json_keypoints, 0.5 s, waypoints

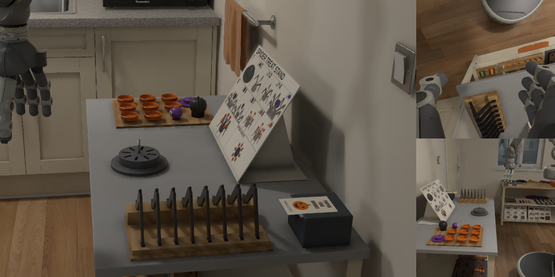R 475 -219 259, 0 0 -100, 1 100 0, 136, tips 0 -81 176, 30 78 178, 0 78 178, -30 78 178. Base. Camera 1031 -1560 781, -10 92 -37, 99 12 3
{"arm": {"points": [474.6, -219.3, 378.6, 474.2, -297.0, 258.5, 475.3, -141.3, 258.8], "thumb": [0.0, -81.1, 176.4], "index": [30.3, 77.9, 178.4], "middle": [0.0, 77.9, 178.4], "ring": [-30.3, 77.9, 178.4]}, "base": [0.0, 0.0, 0.000]}

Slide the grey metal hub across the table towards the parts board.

{"arm": {"points": [530.3, -102.1, 336.4, 527.9, -177.6, 216.4, 532.3, -26.8, 216.3], "thumb": [0.0, -77.0, 176.1], "index": [30.3, 78.4, 177.7], "middle": [0.0, 78.4, 177.7], "ring": [-30.3, 78.4, 177.7]}}
